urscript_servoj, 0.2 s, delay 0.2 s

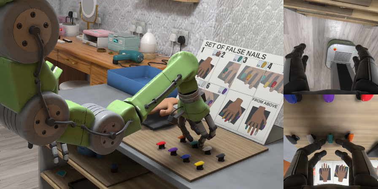R joints -6 11 43 63 141 112 58, 662 -146 795, 42 0 -91, -1 100 0, 24, tips 18 -20 147, 18 20 146, -18 20 146, -18 -20 147. L joints 2 -43 57 94 127 139 -139, 340 207 683, -1 0 -100, 11 -99 0, 126, tips 18 74 147, 18 -74 147, -18 -74 147, -18 74 147. Torso joints 566. Base. Camera -178 -838 1246, 63 72 -29, 77 -64 7
servoj([-0.1051, 0.1926, 0.7502, 1.1014, 2.4594, 1.9635, 1.0174]) # right
rq_move(207) # right
set_thumb([0.018, -0.020, 0.147]) # right
set_index([0.018, 0.020, 0.146]) # right
set_middle([-0.018, 0.020, 0.146]) # right
set_ring([-0.018, -0.020, 0.147]) # right
servoj([0.0383, -0.7568, 0.9994, 1.6429, 2.2130, 2.4288, -2.4288]) # left
rq_move(0) # left
set_thumb([0.018, 0.074, 0.147]) # left
set_index([0.018, -0.074, 0.147]) # left
set_middle([-0.018, -0.074, 0.147]) # left
set_ring([-0.018, 0.074, 0.147]) # left
set_torso([0.566])
set_base([0.000, 0.000, 0.0000])

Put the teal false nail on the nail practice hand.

servoj([-0.1103, 0.1884, 0.7520, 1.1044, 2.4449, 1.9646, 1.0253]) # right
rq_move(226) # right
set_thumb([0.018, -0.015, 0.147]) # right
set_index([0.018, 0.016, 0.146]) # right
set_middle([-0.018, 0.015, 0.146]) # right
set_ring([-0.018, -0.015, 0.147]) # right
set_base([0.000, 0.000, 0.0001])
